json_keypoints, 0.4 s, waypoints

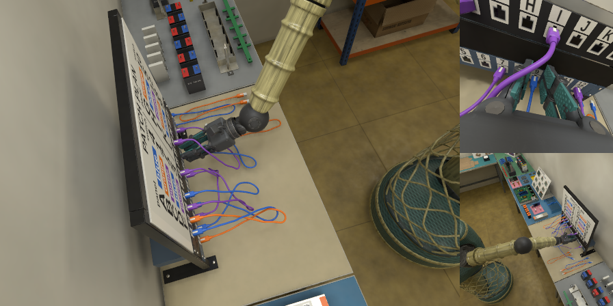R 994 -451 949, 92 -18 -35, -19 -98 0, 25. Base. Camera 981 38 1757, -11 -46 -88, -89 43 -12
{"arm": {"points": [883.6, -430.0, 990.9, 998.4, -429.5, 949.4, 989.9, -473.3, 949.5]}, "base": [0.0, 0.0, 0.000]}

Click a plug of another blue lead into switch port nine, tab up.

{"arm": {"points": [874.5, -427.9, 996.3, 989.3, -427.5, 954.9, 980.8, -471.3, 955.0]}, "base": [0.1, 0.0, 0.000]}
